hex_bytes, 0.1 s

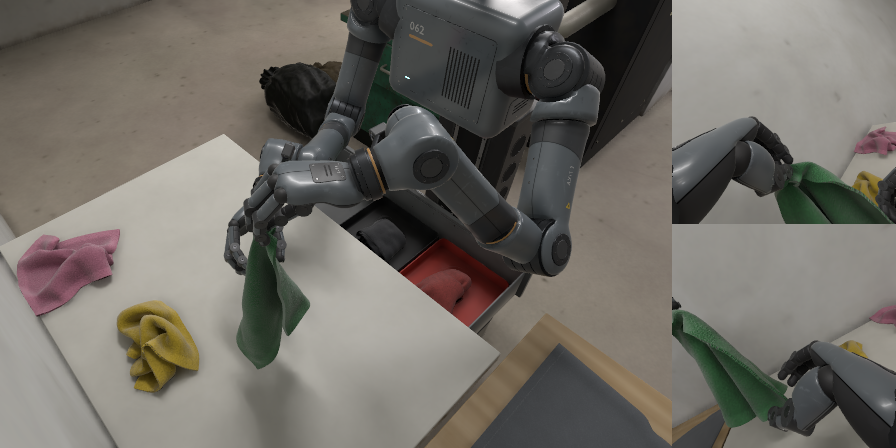R -126 662 516, 39 32 -86, -91 0 -42, 40, tips 17 21 123, 26 76 125, 6 78 125, -15 77 121. L -92 474 431, -56 82 -11, 80 57 17, 0, tips 18 -45 121, 25 -61 125, 6 -58 125, -13 -53 121. Base. Camera 953, 0 74 67, 100 0 0

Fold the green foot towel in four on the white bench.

7FE7FD8778008008009D18018468018007E68008007F28058027EC800800800800800800800FFF800800800800800800800800800800800800800800800
